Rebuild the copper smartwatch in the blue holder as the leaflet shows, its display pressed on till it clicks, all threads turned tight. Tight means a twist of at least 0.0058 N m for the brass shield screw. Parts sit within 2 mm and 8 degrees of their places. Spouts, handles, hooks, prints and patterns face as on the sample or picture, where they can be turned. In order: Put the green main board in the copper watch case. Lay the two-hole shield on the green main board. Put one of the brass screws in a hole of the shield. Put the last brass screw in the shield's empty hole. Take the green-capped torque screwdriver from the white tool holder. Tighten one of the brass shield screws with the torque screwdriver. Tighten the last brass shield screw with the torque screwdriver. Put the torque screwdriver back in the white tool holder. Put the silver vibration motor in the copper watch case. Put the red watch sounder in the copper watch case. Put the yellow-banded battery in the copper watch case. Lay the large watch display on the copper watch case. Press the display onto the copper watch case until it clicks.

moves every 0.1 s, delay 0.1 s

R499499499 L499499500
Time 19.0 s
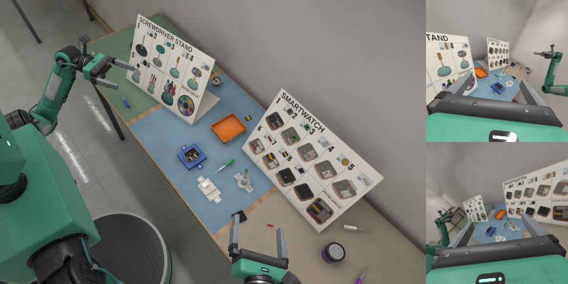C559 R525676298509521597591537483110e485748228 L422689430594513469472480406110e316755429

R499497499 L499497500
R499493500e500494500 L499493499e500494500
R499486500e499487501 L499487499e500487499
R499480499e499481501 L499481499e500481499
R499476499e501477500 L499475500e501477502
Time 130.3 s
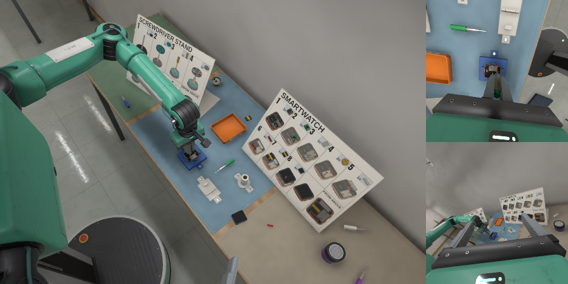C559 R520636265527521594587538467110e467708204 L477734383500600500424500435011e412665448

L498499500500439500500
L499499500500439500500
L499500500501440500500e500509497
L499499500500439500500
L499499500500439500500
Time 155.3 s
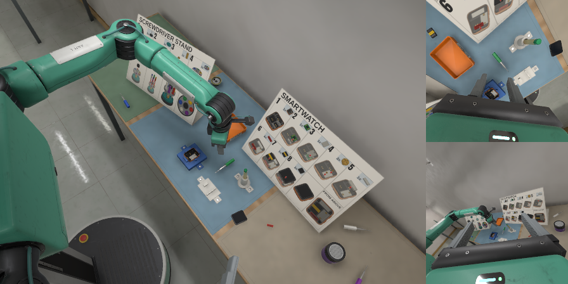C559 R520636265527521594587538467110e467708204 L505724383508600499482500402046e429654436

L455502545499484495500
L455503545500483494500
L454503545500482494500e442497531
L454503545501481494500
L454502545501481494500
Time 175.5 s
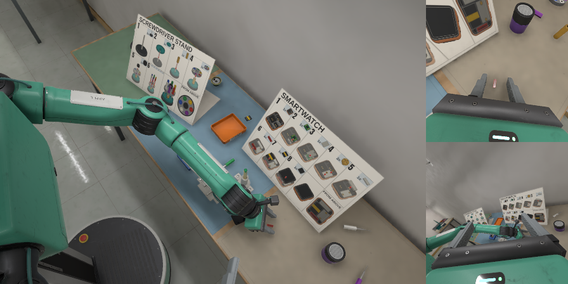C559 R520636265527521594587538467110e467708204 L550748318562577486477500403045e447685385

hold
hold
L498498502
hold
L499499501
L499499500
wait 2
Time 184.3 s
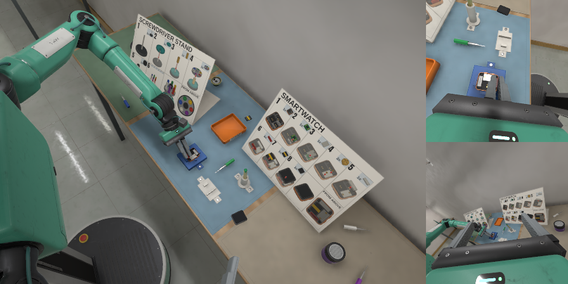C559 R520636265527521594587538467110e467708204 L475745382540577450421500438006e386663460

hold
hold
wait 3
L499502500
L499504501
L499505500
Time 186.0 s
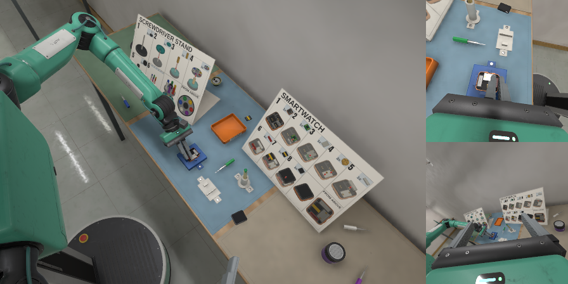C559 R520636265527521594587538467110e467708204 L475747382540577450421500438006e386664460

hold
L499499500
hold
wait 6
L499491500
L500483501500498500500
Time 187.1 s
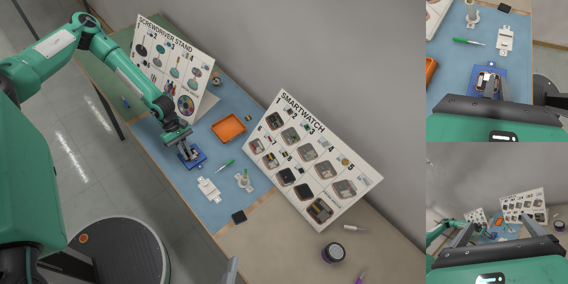C559 R520636265527521594587538467110e467708204 L475747382540577450421500438012e386664460

L508477508500493500500
L519477516500488500534e503487502
L533482526501482501500e510491499
L542490534501477501500e513500496
L546495539501472502500e516505494
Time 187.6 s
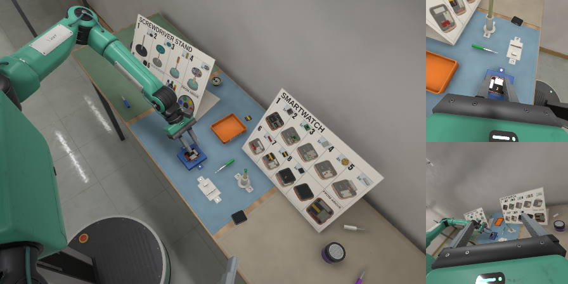C559 R520636265527521594587538467110e467708204 L483737388547577457433500426039e387659461

L547497540501469502500e519509492
L547498539501467501500e523512489
L547499540501466501500e527513486
L546500540501467502500e532512483
L546502540500467502500e537512479
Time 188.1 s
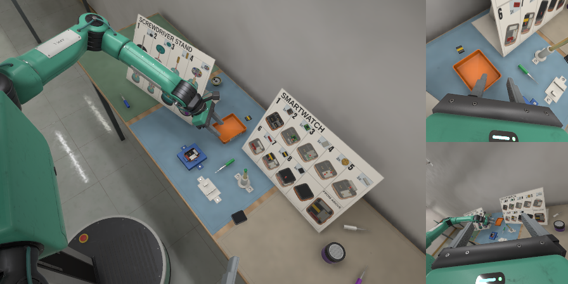C559 R520636265527521594587538467110e467708204 L508736409560579489482500402046e397664456

L546502540500469502500e539510476
L544504539500471501500e541509473
L539508534501477501500
L532512529501482501500
L521517520500487501500
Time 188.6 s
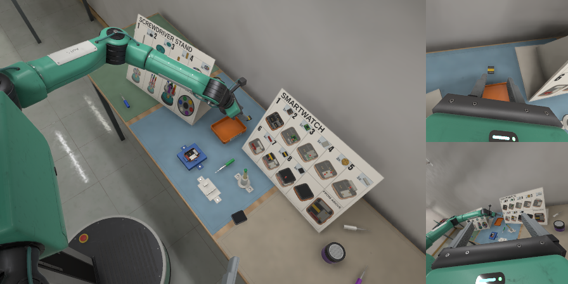C559 R520636265527521594587538467110e467708204 L532738429555582519534499406046e416668444

L510522510500492500500
L502521504
L499514501
L498506500
L498502500
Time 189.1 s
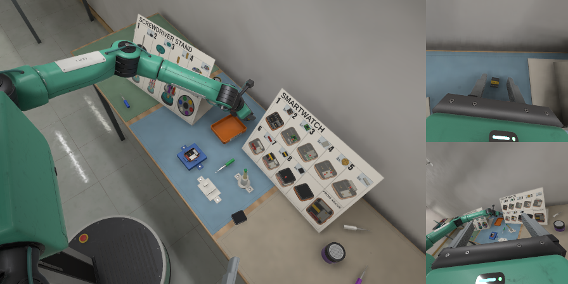C559 R520636265527521594587538467110e467708204 L539748435551582526546499411046e423674436

hold
hold
L499499500
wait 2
L499503501500500500497
L500507502
L499509502500500500497
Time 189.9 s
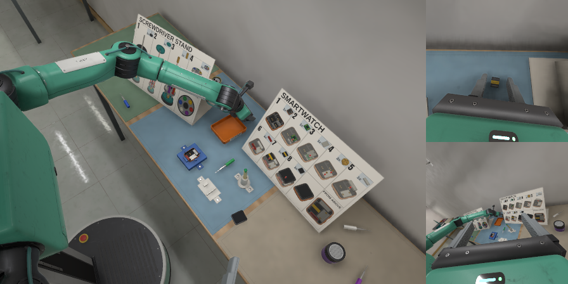C559 R520636265527521594587538467110e467708204 L539749435551582526546500411043e423675436

L499509501
L498508501500500500497
L498507500
L499504500500500500497
L499502500
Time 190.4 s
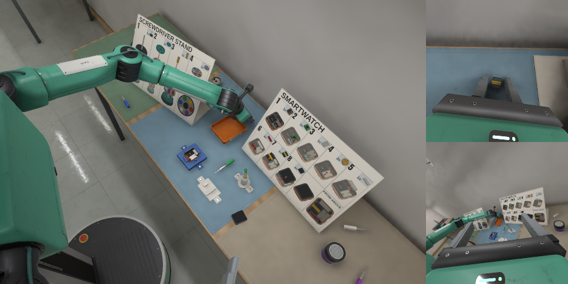C559 R520636265527521594587538467110e467708204 L539753436551582526546500411037e424677434

L499502499500500500497
hold
hold
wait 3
L499499499
L499497499
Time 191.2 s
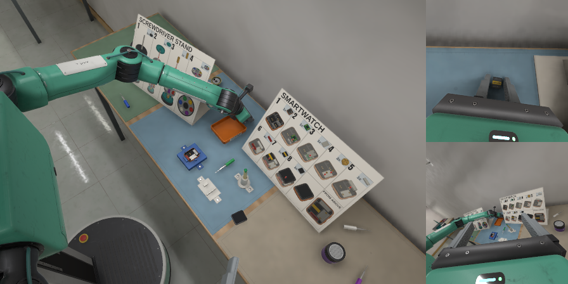C559 R520636265527521594587538467110e467708204 L539753436551582527546500411031e424677434

hold
hold
L498498500
L499498501500500500497
hold
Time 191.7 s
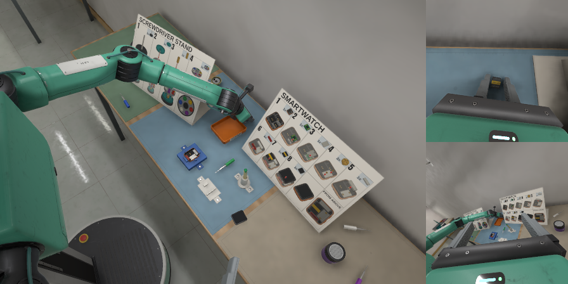C559 R520636265527521594587538467110e467708204 L539753435551582526546500411031e424677434

L499499500
L498499500500500500497
L498499500
L498499500500500500497
hold
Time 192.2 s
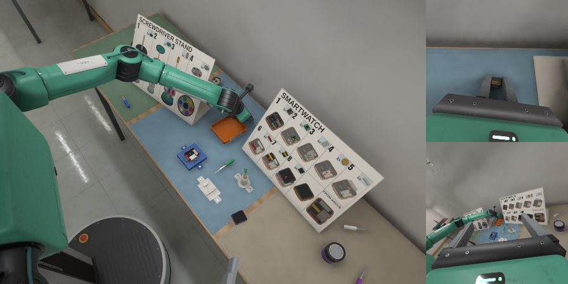C559 R520636265527521594587538467110e467708204 L539753436551582527546500411022e424677434

L499499500500500500497
hold
L499499500500500500497
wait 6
L498499501
hold
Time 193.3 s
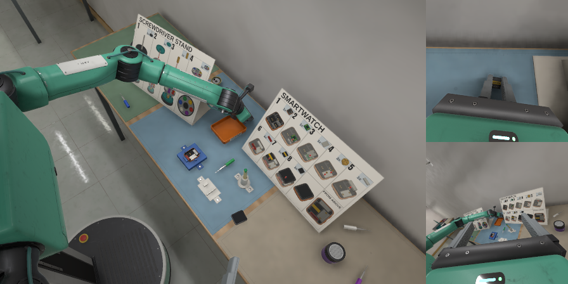C559 R520636265527521594587538467110e467708204 L539753435551582527546501411020e424677434

hold
L498499500
hold
L498498500
L498491500
L498482500
L496470498499499499500
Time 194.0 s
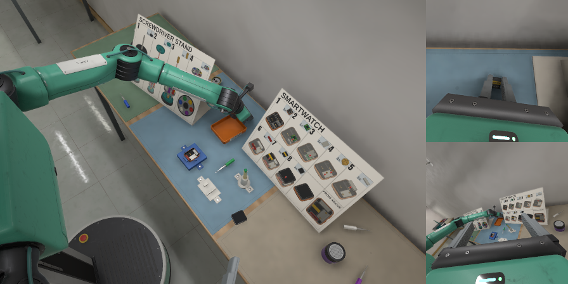C559 R520636265527521594587538467110e467708204 L539751436551582527546501411020e424676435

L492463495499498499500e496482512
L477467484500498500500
L462478472500497500500
L453488466500496500500
L452493464500496501500
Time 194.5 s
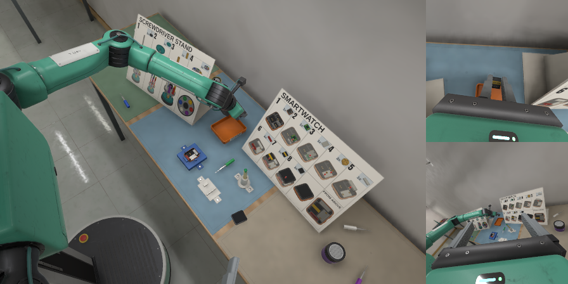C559 R520636265527521594587538467110e467708204 L527736427550582528549500413020e417669443

L452497464500496501500e485500510
L452499464500495501500
L451500463500495500500
L451501463500496500500
L451502464500496501500e494509500
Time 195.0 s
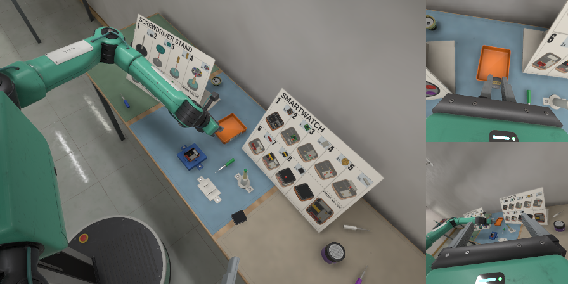C559 R520636265527521594587538467110e467708204 L502735408548582533556500417020e408670449

L453503465500496501500e498509498
L457506467500496500500e499513496
L463509472e500514495
L472513479500498501500
L482517487
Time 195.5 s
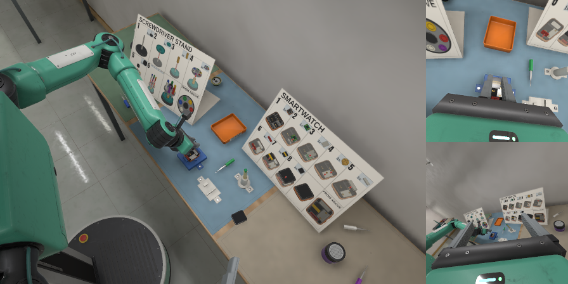C559 R520636265527521594587538467110e467708204 L481738391546582535561500421020e405676448

L491517494
L496513498
L499507500
hold
hold
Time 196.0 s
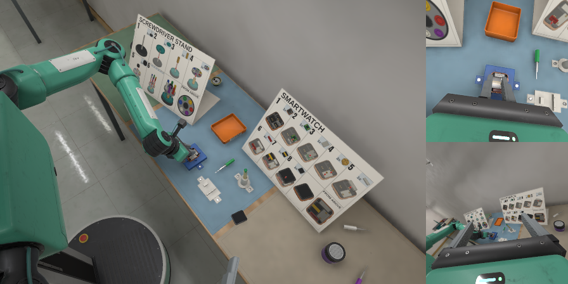C559 R520636265527521594587538467110e467708204 L478745389545582536562501421020e405680446

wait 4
L498501502
L498504502
L498506502
L499505501
hold
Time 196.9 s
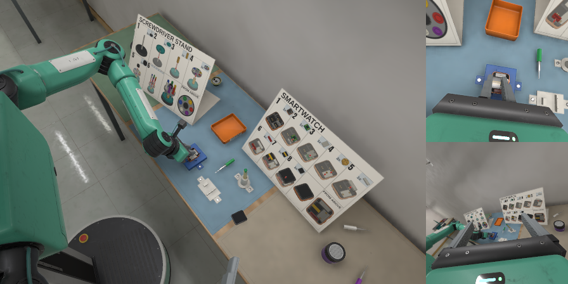C559 R520636265527521594587538467110e467708204 L477747390544582536562501421020e404681446

L499500500
hold
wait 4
L499499500500500500506
hold
hold
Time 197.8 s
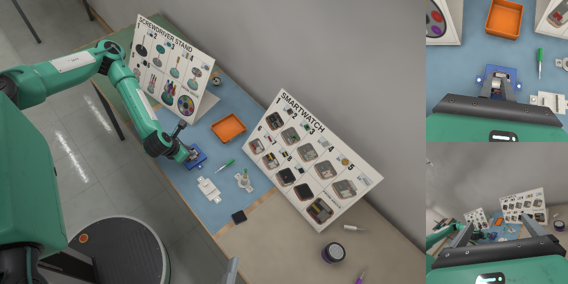C559 R520636265527521594587538467110e467708204 L478747390544582536562501421026e404682446

hold
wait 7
R498506505500499500464 L498492501500501500500
R498515511499498499500 L498483501500503499500
R499526518498496498500 L494473503501511497500
R499536524498494498500 L488467506502520496534e476472523
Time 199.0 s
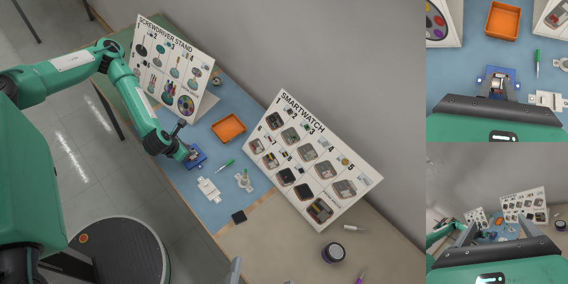C559 R520639267525521594587537468085e466710205 L477744390546582535560501420026e404680447

R499544529497491497500 L481466510502528495500e459465530
R498549533495488496500 L477470511502532494500e445465531
R499551534494487495500 L474473512501534493500e433465528
R499552533494486494500 L474475511500534492500e428465522
R500552533493485493500 L473476511499534492500e425465515
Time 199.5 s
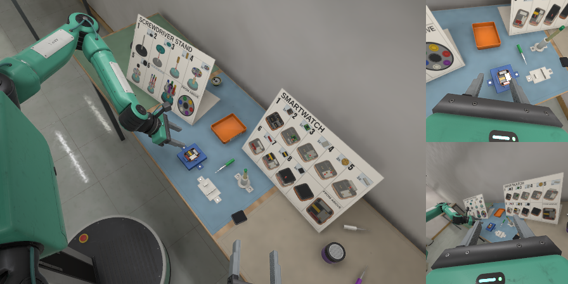C559 R520663283510526596594530482074e459720213 L468728394565576510515501401060e380663462

R499550532492485493500 L473476511499533493500e429466508
R499543527493487494500 L476478511498527494500e442470502
R500537522493489495500 L480481510498521495500
R500534520494490495500 L482484509498518496500
R500539523493489494500e506502512 L481487509499514497500
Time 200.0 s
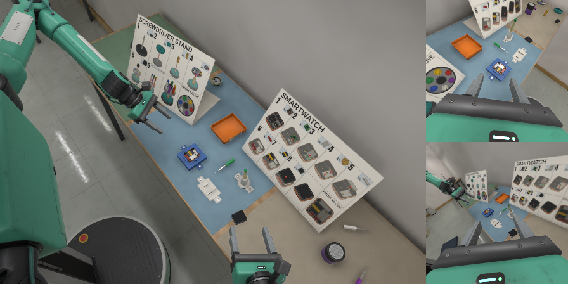C559 R520688298489538592598518504074e458723220 L455716400569567472463500407060e347647465

R499546528492487492500e508502516 L481489510499510497500
R499551531491486491500e509500517 L486497506499507498500
R499553532490487491500e509499517 L493504502
R501553530491488492500e509499518 L498506499
R501553529492489493500e508500519
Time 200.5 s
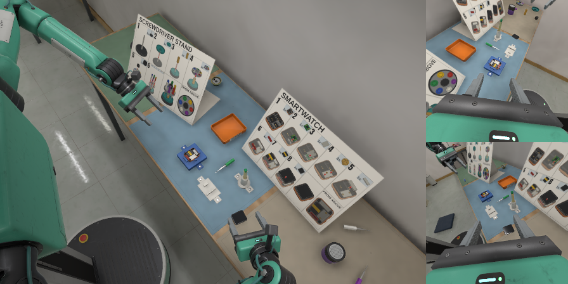C559 R520713314475553581596507525074e462724227 L448713404566564460448500415060e334643463

R500549526493491493500e506501519
R499545522494493494500e504502517
R499538514496495496500e501502513 L499499499
R499533508497497497500e499502509
R500524503498498498500e498502505
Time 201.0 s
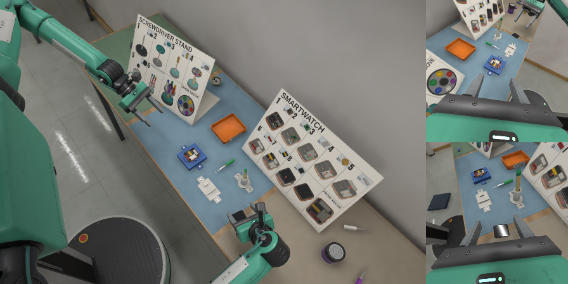C559 R520738327469565569592501540074e464724236 L448714404566564460448500415060e334644463

R500516500
R499508499
hold
hold
hold
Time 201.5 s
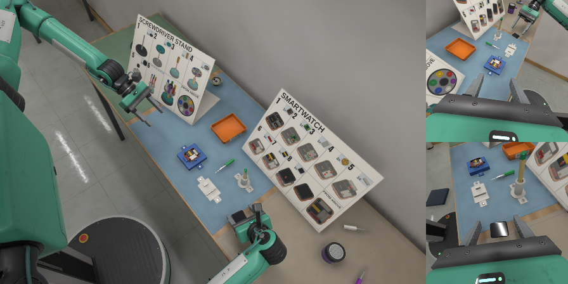C559 R520746328469567568591500542074e463725237 L448714404566564460448500415060e334644463

hold
hold
L500499498
R499498498 L501499497
hold
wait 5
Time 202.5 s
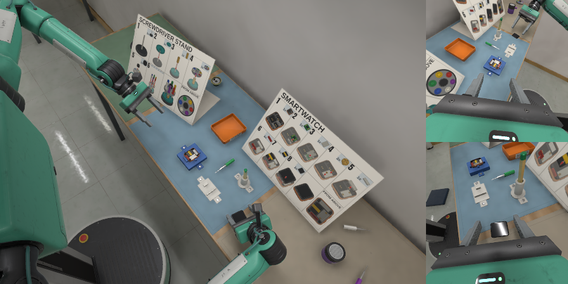C559 R520746328469567568591500542074e463725237 L448714403566564460448500415060e335644463

R500504499500500500485
R499509499
R499511500
R500511500500501500500
R500511499
R499511499
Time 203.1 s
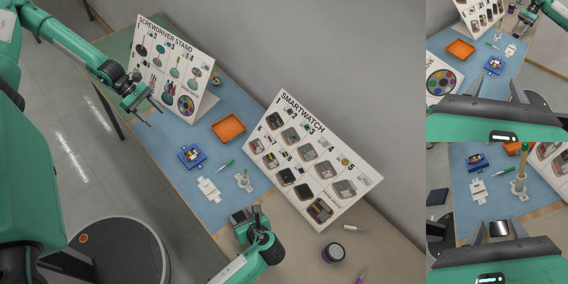C559 R520750328469567568591500542059e462726237 L448714403566564460448500415060e335644463

R500509499
R500507499
R500504499
hold
hold
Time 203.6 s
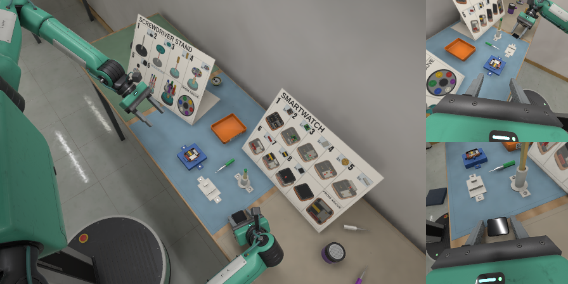C559 R520755328469567568591500541059e461726237 L448714403566564460448500415060e335644463

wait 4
R499500499
R499499499
hold
hold
hold
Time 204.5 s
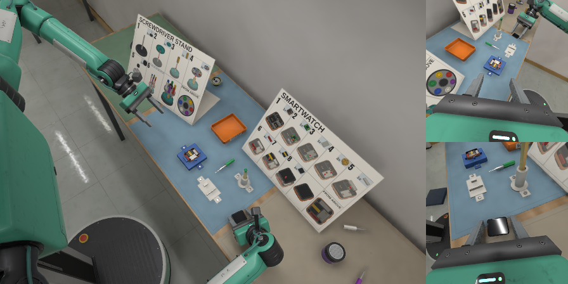C559 R520755328469567568591500541059e461726237 L448714403566564460448500415060e335644463

R499499499501500500497
hold
hold
R500499499500500499497
hold
R499499499500500500497
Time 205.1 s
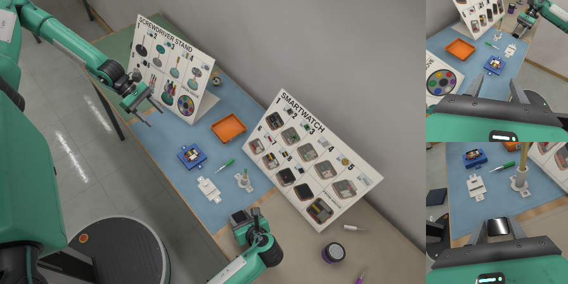C559 R520754328469567568591500541053e461726237 L448714403566564460448500415060e335644463

hold
R499499499500500500497
hold
R500499499500500500497
hold
hold
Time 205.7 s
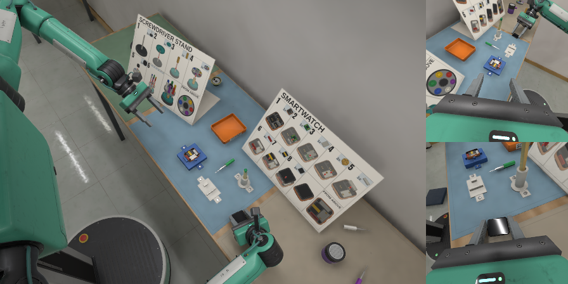C559 R520754328469567568591500541048e461726237 L448714403566564460448500415060e335644463

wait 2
R499491499
R499482499e503498502
R498470500500499500500e506496503
R495463504500498500500e509494504
R485465518500497500500e508496511
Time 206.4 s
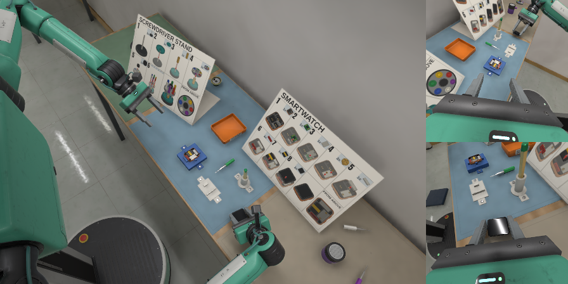C559 R520748328469567568591500542048e462726237 L448714403566564460448500415060e335644463

R474474534500496500500e504501521
R467483544500495500500e500504528
R465490546500494500500e498504530
R464495546501494500500e497503531
R464496546501494500500e496502532
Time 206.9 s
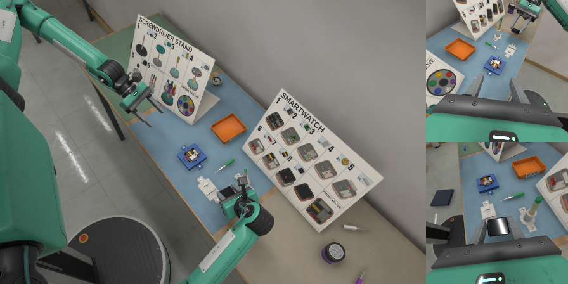C559 R507736346464567565587500549048e464726247 L448714404566564460448500415060e335644463

R465498546500495500500e495501534
R465499547500495500500e495501535
R466501545500495500500e494500535
R466502544501495500500e493499535
R469503540501496500500e492498531
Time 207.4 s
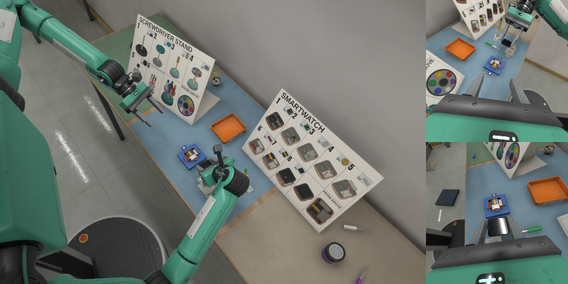C559 R489735371458567561582500557048e461727265 L448714404566564460448500415060e335644463

R473506535500497500500e492498527
R480511524
R487515515
R494515506501500500500
R498511501
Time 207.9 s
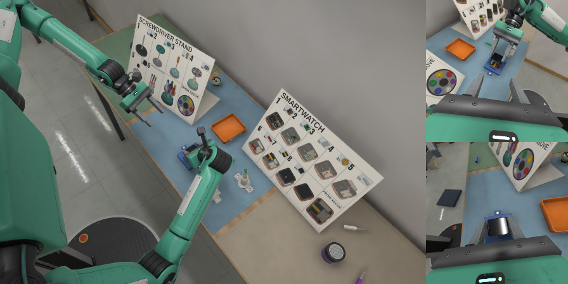C559 R476740388455567559579500561048e457726277 L448714404566564460448500415060e335644464

R500506498
hold
hold
R499499499
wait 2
R500499499
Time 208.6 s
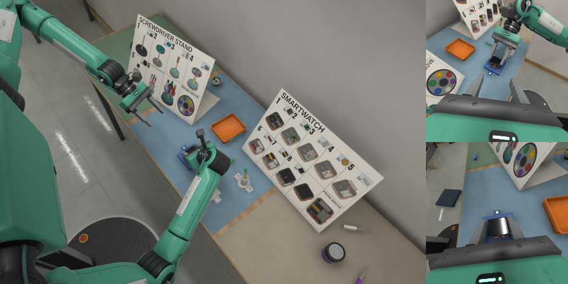C559 R476744388455567559579500561048e456727276 L448714404566564460448500415060e335644464

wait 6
R499502499
R499506499
R499507499
R499506498
R499504498500501500500
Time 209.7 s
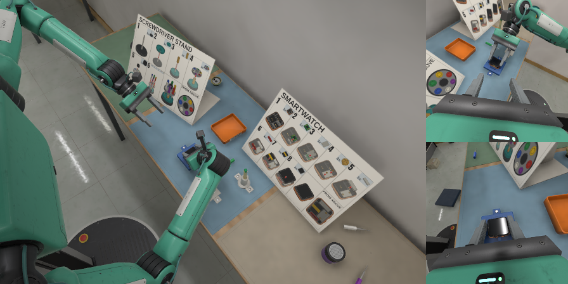C559 R476746388455567559579500561048e456727276 L448714404566564460448500415060e335644464

hold
hold
R500499499
hold
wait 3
R500499499500500500505
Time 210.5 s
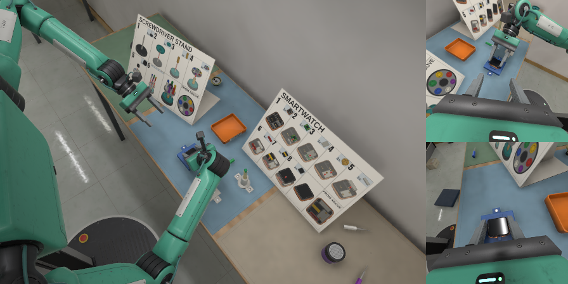C559 R476747388455567559580500560048e455728276 L448714404566564460448500415060e335644464

hold
hold
hold
hold
hold
